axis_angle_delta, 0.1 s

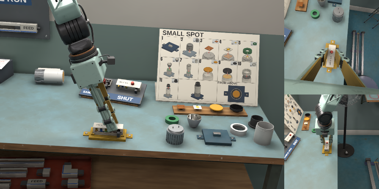R 518 649 56, 37 1 -93, 1 -100 0, 32. Camera 612 -471 688, 0 91 -42, 100 2 6

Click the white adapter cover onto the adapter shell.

position: 0.0 0.0 -0.2; gripper: 2.6
